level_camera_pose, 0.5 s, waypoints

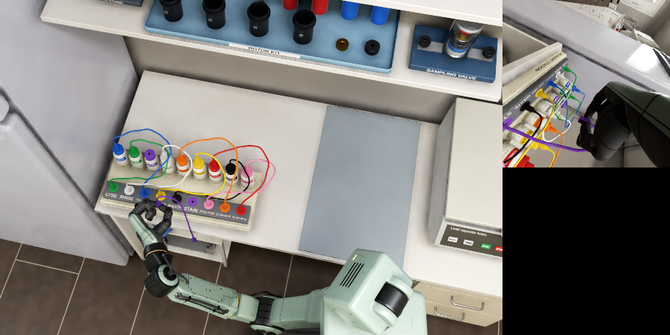R -293 1555 590, 36 23 91, -93 2 36, 0, tips 23 42 128, 25 68 130, 8 54 76, -14 52 67. Base. Camera 2530, -2 91 41, 100 2 0
R427889397536523591407502536000t500500500i500500500m500500500r500500500 B500500500

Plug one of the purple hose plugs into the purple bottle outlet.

R412883428534523591406501535000t503524486i504477483
